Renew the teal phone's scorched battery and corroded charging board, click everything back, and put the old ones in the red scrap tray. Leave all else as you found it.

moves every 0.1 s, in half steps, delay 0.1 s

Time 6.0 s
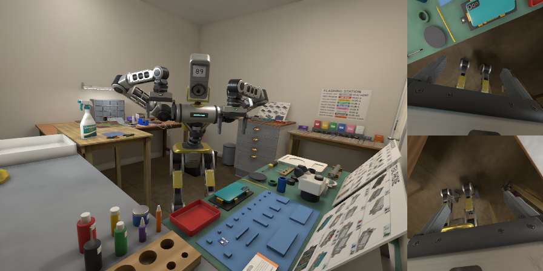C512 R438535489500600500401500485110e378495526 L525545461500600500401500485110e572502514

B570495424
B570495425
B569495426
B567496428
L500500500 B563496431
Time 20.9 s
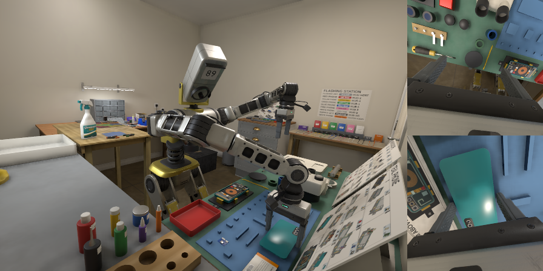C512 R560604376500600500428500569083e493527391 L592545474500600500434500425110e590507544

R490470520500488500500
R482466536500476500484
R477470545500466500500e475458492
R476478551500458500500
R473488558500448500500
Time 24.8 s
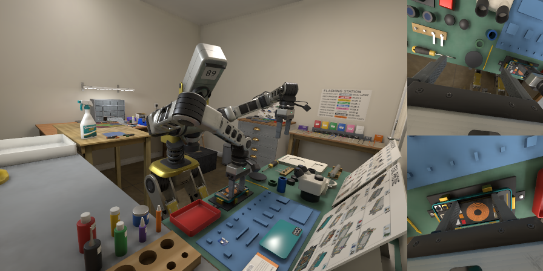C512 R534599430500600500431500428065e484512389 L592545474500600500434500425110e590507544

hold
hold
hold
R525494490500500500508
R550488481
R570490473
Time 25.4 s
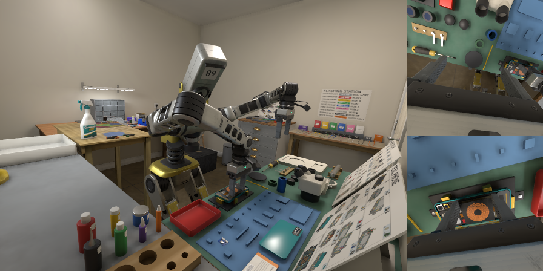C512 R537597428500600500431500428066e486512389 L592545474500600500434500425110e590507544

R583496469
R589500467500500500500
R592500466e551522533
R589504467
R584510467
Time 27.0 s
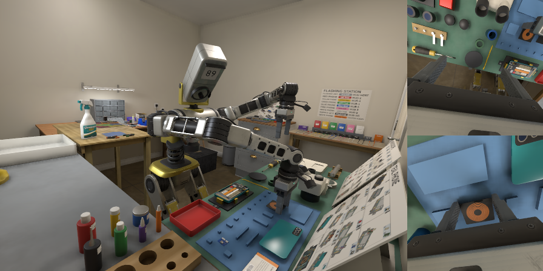C512 R576605414500600500431500428075e508530405 L592545474500600500434500425110e590507544

hold
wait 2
R500490500
R497480501
R485470512502500501500
R469462529504500505481
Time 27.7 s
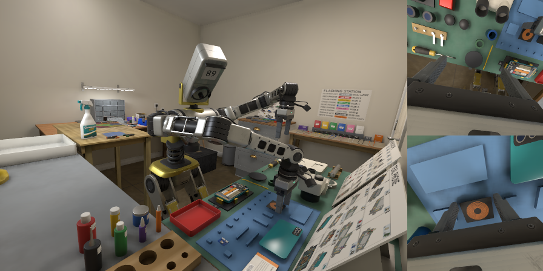C512 R576602414500600500431500428072e506527403 L592545474500600500434500425110e590507544

R451464547505500507500
R438472560507500508500
R429486565509500509500e474470480
R428494566509500509500e477474484
R427500568509500509500e480484486
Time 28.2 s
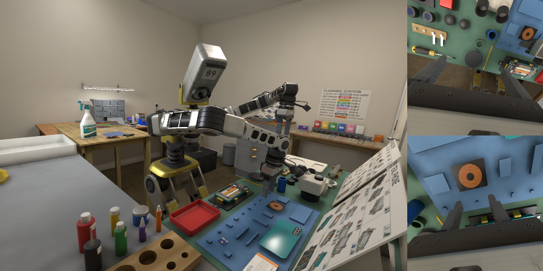C512 R560595429494600506431500427053e500519398 L592545474500600500434500425110e590507544

R427500568511500510500e485488490
R427500568510500512500
R429500565508500511500
R441508553507500508500
R459516537506500505500
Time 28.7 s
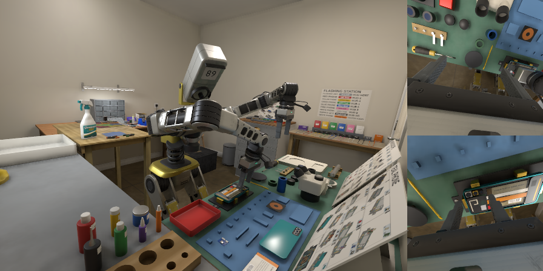C512 R541595447485598513431500427053e497517396 L592545474500600500434500425110e590507544

R478514520
hold
hold
hold
R500510500
R500518500
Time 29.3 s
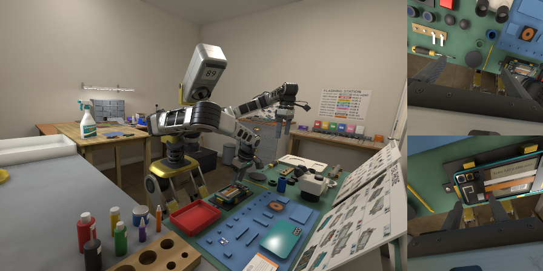C512 R537598450484597516431500427053e497518396 L592545474500600500434500425110e590507544

R502514501
hold
hold
R500502500500500500491
hold
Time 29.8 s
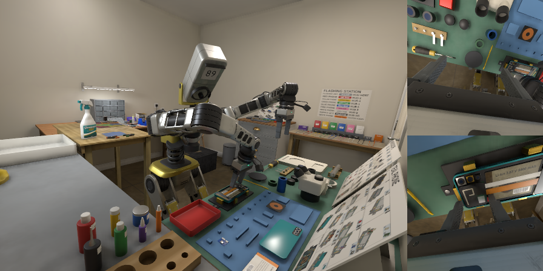C512 R537600450483597515431500427053e498519396 L592545474500600500434500425110e590507544

hold
hold
hold
R500500500499500502500
R500498500496500503500
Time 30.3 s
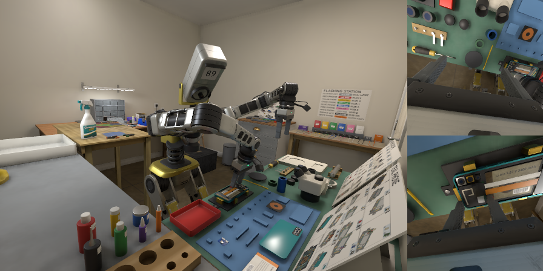C512 R537600450483597515431500427047e498519396 L592545474500600500434500425110e590507544

R500496500496502503500
R500496500496502503511
hold
hold
hold
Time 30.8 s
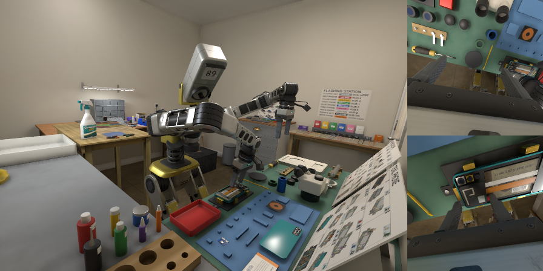C512 R537599450481597513431496428058e499518398 L592545474500600500434500425110e590507544

hold
R501502503504500497500
R504504505507500495500
hold
hold
hold
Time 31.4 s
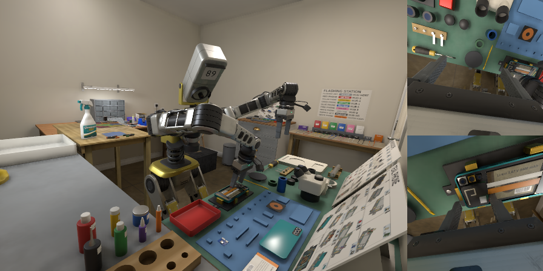C512 R538600451484597516431500428058e498519396 L592545474500600500434500425110e590507544

R500500500500500500484
hold
hold
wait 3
R500498500
R500494500
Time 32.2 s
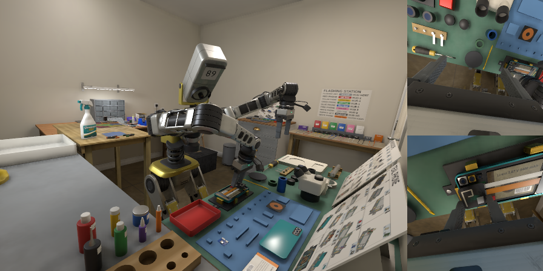C512 R538600451484597516431500428044e498519396 L592545474500600500434500425110e590507544

R500490500
R500488500
hold
hold
hold
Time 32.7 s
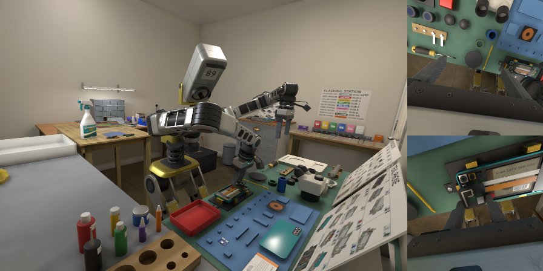C512 R538598451484597516431500428044e498518396 L592545474500600500434500425110e590507544

R510492476499498502500
R522486448496498503500e490492493
R532490424495500504500e490496493
R538496412495500506500
R540500408495498506500
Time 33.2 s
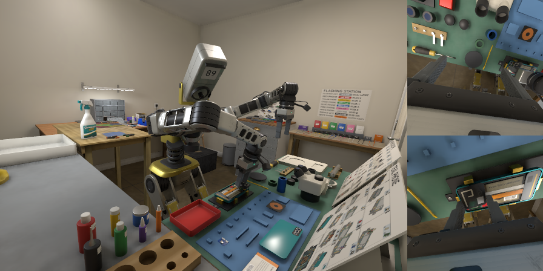C512 R543596439481597513431496427044e496518395 L592545474500600500434500425110e590507544

R538502407495498506500
R537506409493498505500
R537512414493498505500
R533528427495500506500
R526540441495500504500
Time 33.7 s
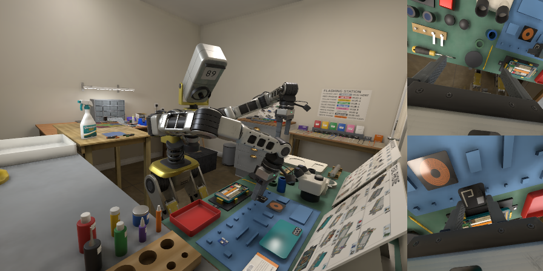C512 R553597414475596508433489427044e500525397 L592545474500600500434500425110e590507544

R517540462
R510532480
R504518493
hold
hold
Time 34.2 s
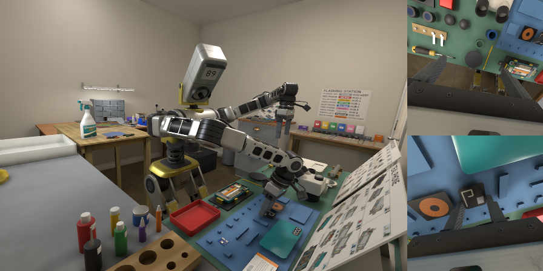C512 R556605407474596507433487427044e502531398 L592545474500600500434500425110e590507544

hold
R500502500497500501506
hold
R502504501500500500500
hold
hold
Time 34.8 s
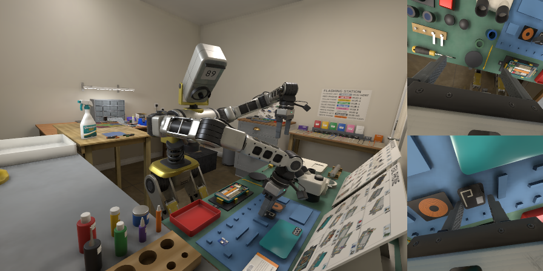C512 R556605406473596506433486427050e502530398 L592545474500600500434500425110e590507544

hold
R501496503
R498486504
R486472506499500497500e482468486
R469464511497500492483e463452472
R450464519497502487500
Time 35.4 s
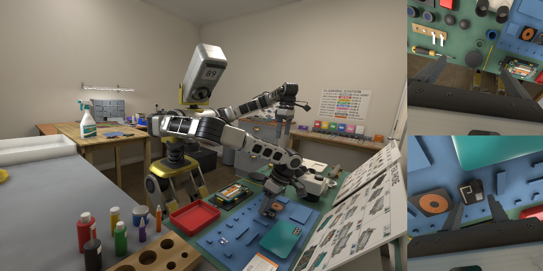C512 R554601408475597506433487427050e498524395 L592545474500600500434500425110e590507544

R433468526497502485500
R425480529496500482500
R421492531496500482500
R421500531497500480500
R426504530497500480500e432474479
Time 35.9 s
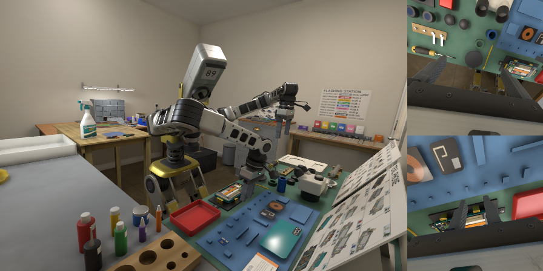C512 R535595415491600502431495427033e477514384 L592545474500600500434500425110e590507544

R440510525497500487500
R458516517499500493500
R478514509
hold
hold
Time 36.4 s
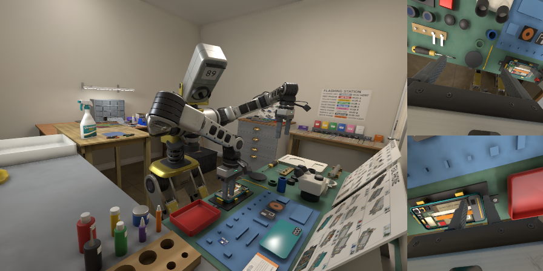C512 R523598420501600500431500428033e470512382 L592545474500600500434500425110e590507544

hold
R500510500
R501518498
R501514498
R500506500
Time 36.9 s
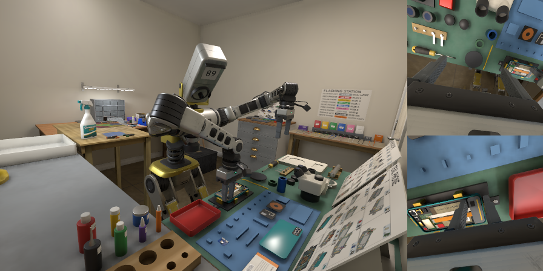C512 R524601420500600500431500427033e471514382 L592545474500600500434500425110e590507544

hold
R500502500500500500492
hold
hold
hold
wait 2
